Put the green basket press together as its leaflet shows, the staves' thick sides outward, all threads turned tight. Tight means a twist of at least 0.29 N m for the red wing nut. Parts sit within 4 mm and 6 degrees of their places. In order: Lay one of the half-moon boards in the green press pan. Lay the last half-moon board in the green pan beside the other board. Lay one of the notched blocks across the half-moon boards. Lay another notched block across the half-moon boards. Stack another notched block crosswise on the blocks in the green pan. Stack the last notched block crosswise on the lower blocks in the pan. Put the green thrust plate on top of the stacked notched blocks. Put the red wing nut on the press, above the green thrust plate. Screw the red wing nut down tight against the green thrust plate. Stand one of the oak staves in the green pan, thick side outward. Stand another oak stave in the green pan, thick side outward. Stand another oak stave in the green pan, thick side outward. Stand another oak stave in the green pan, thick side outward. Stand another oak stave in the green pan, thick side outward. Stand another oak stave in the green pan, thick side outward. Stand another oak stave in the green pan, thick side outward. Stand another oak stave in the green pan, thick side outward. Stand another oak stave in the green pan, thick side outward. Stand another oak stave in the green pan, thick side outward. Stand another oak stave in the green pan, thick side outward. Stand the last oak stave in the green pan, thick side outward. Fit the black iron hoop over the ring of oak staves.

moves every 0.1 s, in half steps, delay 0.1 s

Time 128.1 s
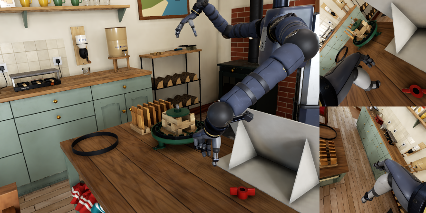C518 R540518662500600500402500521096t515488623i521606624m504606625r487607622l472604602e615519694 L536615436499600500514500401052t515487624i524420625m506419626r490460566l479461560e597523431

L577532441500538498500e496508503
L571532444500536500500e491512504
L552532460500526500500
L532534476498516498500
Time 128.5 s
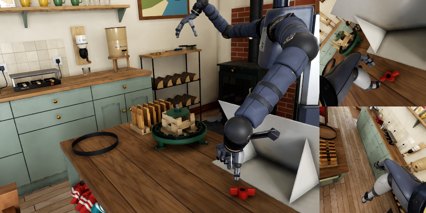C518 R540518662500600500402500521096t515488623i521606624m504606625r487607622l472604602e615519694 L552622424499600500487500401052t515487624i524420625m506419626r490460566l479461560e596526432

L512522490
L504510497
L500502500500500500500
hold
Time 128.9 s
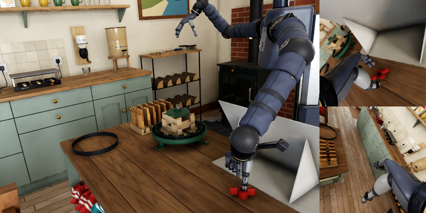C518 R540518662500600500402500521096t515488623i521606624m504606625r487607622l472604602e615519694 L555626422500600500483500401052t515487624i524420625m506419626r490460566l479461560e595528433

hold
hold
L500522502
L500542502
L500548502
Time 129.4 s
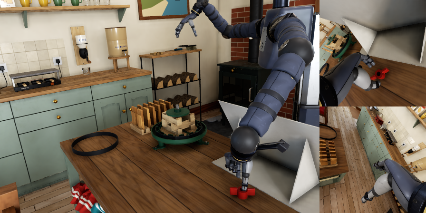C518 R540518662500600500402500521096t515488623i521606624m504606625r487607622l472604602e615519694 L555629422500600500483500401052t515487624i524420625m506419626r490460566l479461560e593532434

L500540500e491542516
L500524502
hold
L500500500
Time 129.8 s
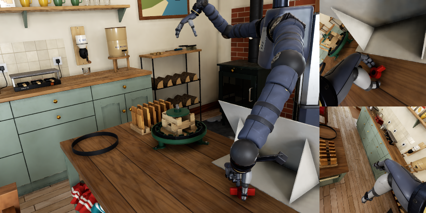C518 R540518662500600500402500521096t515488623i521606624m504606625r487607622l472604602e615519694 L555636422500600500483500401052t515487624i524420625m506419626r490460566l479461560e591537436

hold
hold
L500502500t500496500i500504500m500504500
L500502498t500488500i500512500m500512500
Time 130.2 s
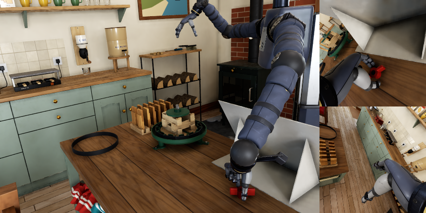C518 R540518662500600500402500521096t515488623i521606624m504606625r487607622l472604602e615519694 L555636422500600500483500401052t515487624i524420625m506419626r490460566l479461560e591538437

L500502500t500488500i500512500m500512500
Lt500489500i500512500m500513500
Lt500490500i500505500m500506500
Lt500502500i500501500m500506500
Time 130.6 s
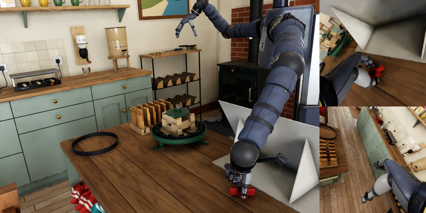C518 R540518662500600500402500521096t515488623i521606624m504606625r487607622l472604602e615519694 L555636422500600500483500401028t515476625i524433626m506433626r490460566l479461560e591538437

Lt501491497i499505498m500505497r500500499l500500499
Lt502480494i499510497m500510496r500500497l501500498
L500498498t502477493l501500497
L500480500t502480495r500500497
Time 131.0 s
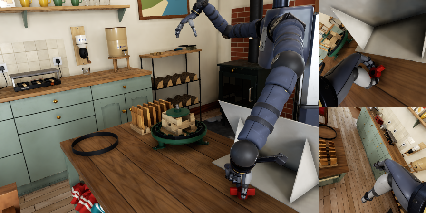C518 R540518662500600500402500521096t515488623i521606624m504606625r487607622l472604602e615519694 L554636422500600500483500401025t515475624i524434625m506434625r490460564l479461558e591538437

L497462505500498500500t502479494i498510497m499510496r500500497l501500497e523470480
L482460524500488500500t502477493i498512497m499512495r500500497
L466466547500478500500t502474491i498513496m499513494r500500497l500500498
L449472566500470500500t502472490i498514496m500514494r500500497l500500498
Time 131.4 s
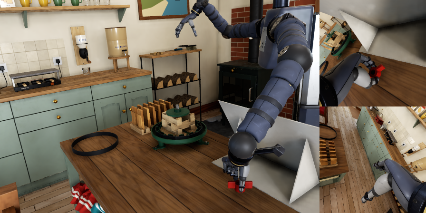C518 R540518661500600500402500521096t515488623i521606624m504606625r487607622l472604602e615519694 L551629427500600500491500400025t515475624i524434625m506435625r491460560l480461555e595531433

L441476576500464500500l500500498
L438480582502462500500r500499498l500499498
L440478582500462502500i498515495
L446470581500462502500
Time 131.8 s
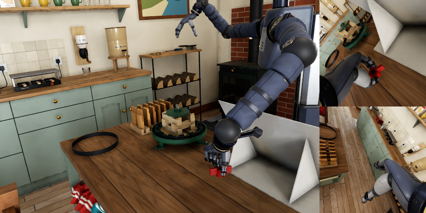C518 R540518662500600500402500521096t515488623i521606624m504606625r487607622l472604602e615519694 L537625444500600499518499402024t515474624i524434625m506435625r491460558l479460552e597527432

L451460580500462502500r499499499l500499499
L457452579500462500500
L463446578502462500500
L467438577502462502500r500499499l500499499
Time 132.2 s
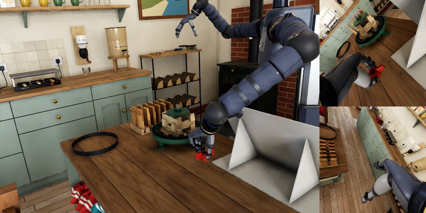C518 R540518662500600500402500521096t515488623i521606624m504606625r487607622l472604602e615519694 L527616460500600500545499411024t515474624i524434625m506435625r490459557l479459552e599522430

L469436577500462502500
L473434576500462500500
L473432578502462500500r500498499
L473432578502462500500
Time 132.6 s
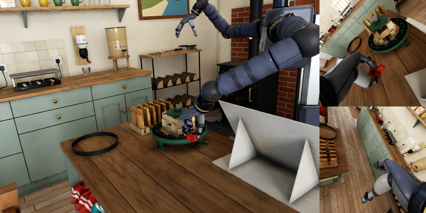C518 R540518662500600500402500521096t515488623i521606624m504606625r487607622l472604602e615519694 L521602477500600500567500426024t515474624i524434625m506435625r490458556l478459551e601519429

L475436578500462500500
L475438578500462500500
L476442580500460500500
L479446583500460500500
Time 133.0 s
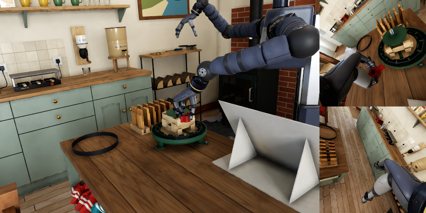C518 R540518662500600500402500521096t515488623i521606624m504606625r487607622l472604602e615519694 L516589494500600500585500448024t515474624i524435625m506435625r490457556l478458551e596521431

L481454587500460500500e442520527
L486468592500460500500
L491482597500462502500
L498494602502462500500
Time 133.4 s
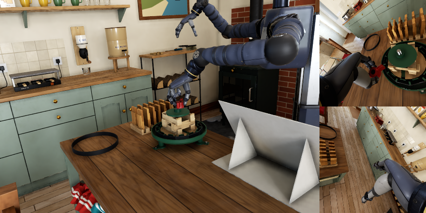C518 R540518662500600500402500521096t515488623i521606624m504606625r487607622l472604602e615519694 L512582513500600500597500474024t515474624i524435625m506435625r490457556l478458551e581527439

L501498604502462500500
L500500602500464500500
L500502589498468500500e427532590
L501512561500478500500e453520565
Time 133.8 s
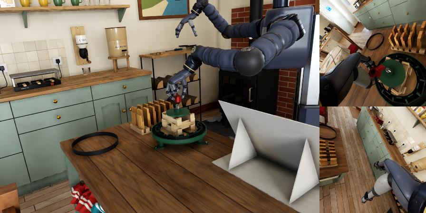C518 R540518662500600500402500521096t515488623i521606624m504606625r487607622l472604602e615519694 L512582534500600500600500500024t515474624i524434625m506435625r490457556l478458551e564536457

L500520533500488500500t503473490
L502518510
L502508500
hold
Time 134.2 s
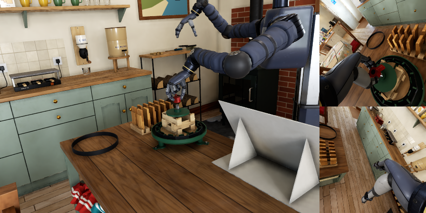C518 R540518662500600500402500521096t515488623i521606624m504606625r487607622l472604602e615519694 L512586538500600500600500506024t515474624i524434625m506435625r490457556l478458551e561538462

hold
hold
hold
L502502500502500500500
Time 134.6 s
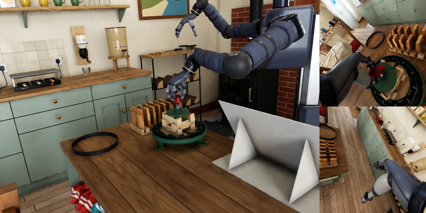C518 R540519662500600500402500521096t515488623i521606624m504606625r487607622l472604602e615519694 L512586538500600500600500505024t515474624i524434625m506435625r490457556l478458551e561538462

L502506498504500501500
L502508498504500501500
L502508500504500501500
L500510500
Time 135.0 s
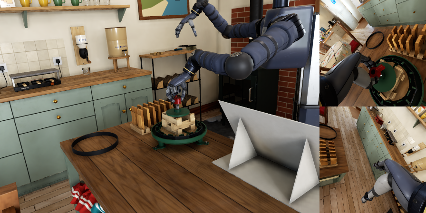C518 R540518662500600500402500521096t515488623i521606624m504606625r487607622l472604602e615519694 L512588538499600503600500505024t515474624i524434625m506435625r490457556l478458551e562539461

L500510500
L500510500
L502510500
L502506500
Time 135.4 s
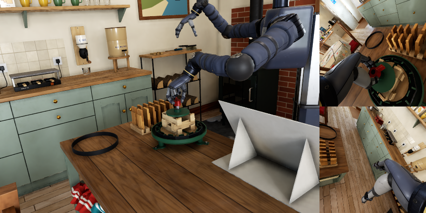C518 R540518662500600500402500521096t515488623i521606624m504606625r487607622l472604602e615519694 L512590538499600503600501505024t515474624i524434625m506435625r490457556l478458551e563540461

hold
hold
L502502500500532500500t504473491i497515495
L502502500500566500500
L502502502500586502500
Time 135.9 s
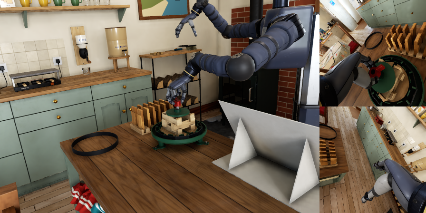C518 R540519662500600500402500521096t515488623i521606624m504606625r487607622l472604602e615519694 L511590538499600503599501490024t516474624i524434625m506435625r490457556l478458551e565538456

L504502501500592502500e521456460
L504502501500588502500
L504502501500580502500
L504502501500574502500t501474492i498516495
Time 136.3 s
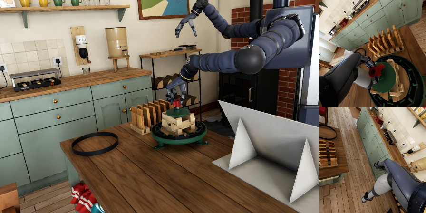C518 R540519662500600500402500521096t515488623i521606624m504606625r487607622l472604602e615519694 L511590538500600502574502433024t517474624i524434625m506435625r490457556l478458551e568531451

L504502501500572502500
L504502499500574502500
L504500499500574502500
L504500501500580502500
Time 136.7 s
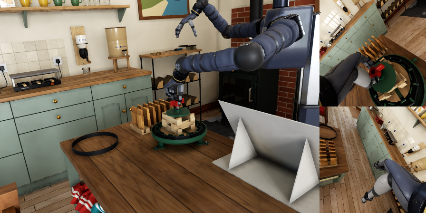C518 R540519662500600500402500521096t515488623i521606624m504606625r487607622l472604602e615519694 L511590538499600502529503404024t516474624i524434625m506435625r490457556l478458551e565531453

L504500499500588502500
L504500499502574502500t501473491
L504500499502538500500
hold
